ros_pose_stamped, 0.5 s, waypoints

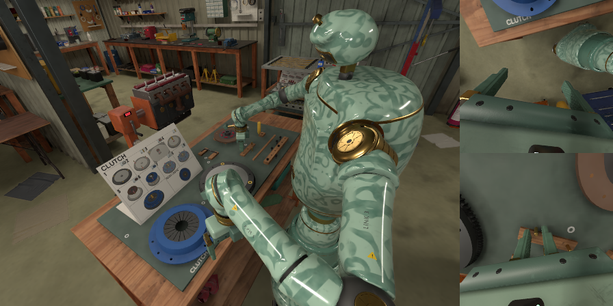R 395 -332 41, 0 0 -100, 7 -100 0, 23. L 344 351 207, 0 1 -100, -79 -62 0, 110. Base. Camera 266 664 750, 16 -79 -59, -99 -15 -7
right_pose: {position: {x: 0.3945, y: -0.3319, z: 0.0411}, orientation: {x: 0.999, y: 0.037, z: -0.001, w: 0.001}}
right_gripper: {position: 0.0227}
left_pose: {position: {x: 0.3439, y: 0.3508, z: 0.2070}, orientation: {x: -0.899, y: 0.438, z: 0.003, w: 0.001}}
left_gripper: {position: 0.1100}
base: {forward: 0.0000, left: 0.0000, turn_left: 0.000}

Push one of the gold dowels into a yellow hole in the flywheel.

right_pose: {position: {x: 0.3949, y: -0.3318, z: 0.0406}, orientation: {x: 0.999, y: 0.037, z: 0.000, w: 0.001}}
right_gripper: {position: 0.0000}
left_pose: {position: {x: 0.3440, y: 0.3509, z: 0.2069}, orientation: {x: -0.899, y: 0.438, z: 0.003, w: 0.001}}
base: {forward: 0.0001, left: 0.0000, turn_left: 0.000}
